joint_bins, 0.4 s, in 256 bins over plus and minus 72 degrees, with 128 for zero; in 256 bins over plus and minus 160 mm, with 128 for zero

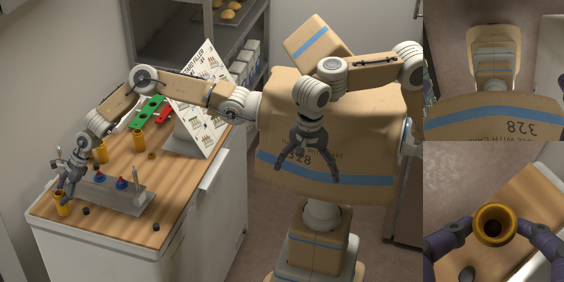R joints 2 104 -50 71 -19 7 -140, 275 -822 90, 38 -39 -84, -72 -70 0, 36, tips 0 -25 146, 0 27 146. L joints 167 -13 -126 77 -28 83 -63, 284 -10 434, 0 0 -100, 0 -100 0, 126, tips 0 75 146, 0 -74 147. Torso joints 541. Base. Camera 1335 195 1390, -72 -31 -63, -36 93 -5

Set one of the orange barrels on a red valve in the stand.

141 151 112 152 126 124 149 42 128 128 128 128 128 128 128 128 128 128 128 128 128 255 128 128 128 128 128 128 128 128 128 128
